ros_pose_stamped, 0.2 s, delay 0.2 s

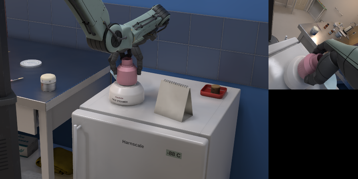R 493 329 133, 3 3 -100, -82 58 -1, 75, tips 19 7 149, 31 101 150, 8 101 150, -13 51 67. Base. Camera -296 -1174 731, 45 81 -37, 88 -47 3
pose: {position: {x: 0.4930, y: 0.3294, z: 0.1326}, orientation: {x: -0.460, y: 0.888, z: 0.006, w: 0.023}}
gripper: {position: 0.0748}
thumb: {thumb_x: 0.0186, thumb_y: 0.0070, thumb_z: 0.1487}
index: {index_x: 0.0306, index_y: 0.1009, index_z: 0.1500}
middle: {middle_x: 0.0077, middle_y: 0.1010, middle_z: 0.1495}
ring: {ring_x: -0.0134, ring_y: 0.0513, ring_z: 0.0675}
base: {forward: 0.0000, left: 0.0000, turn_left: 0.000}

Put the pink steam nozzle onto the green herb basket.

pose: {position: {x: 0.4938, y: 0.3307, z: 0.1289}, orientation: {x: -0.460, y: 0.888, z: 0.000, w: 0.003}}
gripper: {position: 0.0600}
thumb: {thumb_x: 0.0207, thumb_y: 0.0492, thumb_z: 0.1419}
index: {index_x: 0.0287, index_y: 0.0787, index_z: 0.1471}
middle: {middle_x: 0.0076, middle_y: 0.0806, middle_z: 0.1450}
ring: {ring_x: -0.0134, ring_y: 0.0513, ring_z: 0.0674}
